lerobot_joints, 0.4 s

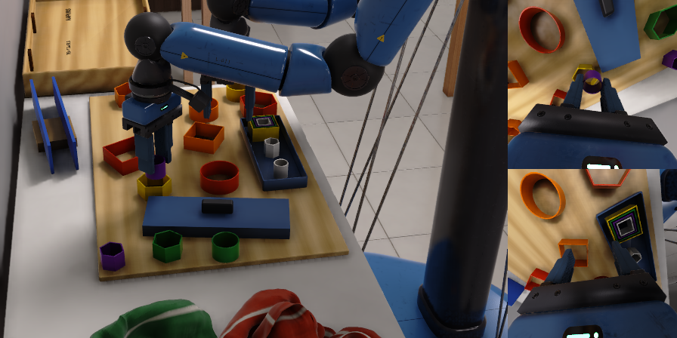R joints -26 -3 109 0 -106 -48, 381 -71 802, 0 0 -100, -96 29 0, 70. L joints -13 18 85 0 -103 -32, 536 110 818, 0 0 -100, 71 70 0, 34. Torso joints 673. Base. Camera 611 1307 1550, -17 -83 -53, -98 19 2
{"right_j1.pos": -25.6, "right_j2.pos": -2.9, "right_j3.pos": 109.1, "right_j4.pos": 0.2, "right_j5.pos": -106.4, "right_j6.pos": -47.6, "right_grip.pos": 74, "left_j1.pos": -13.1, "left_j2.pos": 18.4, "left_j3.pos": 84.9, "left_j4.pos": -0.1, "left_j5.pos": -103.1, "left_j6.pos": -32.1, "left_grip.pos": 36, "t1.pos": 672.8, "forward.pos": 0.0, "left.pos": 0.0, "turn_left.pos": 0.0}

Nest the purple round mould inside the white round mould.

{"right_j1.pos": -23.5, "right_j2.pos": 3.0, "right_j3.pos": 101.7, "right_j4.pos": 0.1, "right_j5.pos": -104.7, "right_j6.pos": -40.1, "right_grip.pos": 74, "left_j1.pos": -14.9, "left_j2.pos": 3.5, "left_j3.pos": 104.5, "left_j4.pos": -0.1, "left_j5.pos": -108.0, "left_j6.pos": -30.4, "left_grip.pos": 33, "t1.pos": 672.8, "forward.pos": 0.0, "left.pos": 0.0, "turn_left.pos": 0.0}
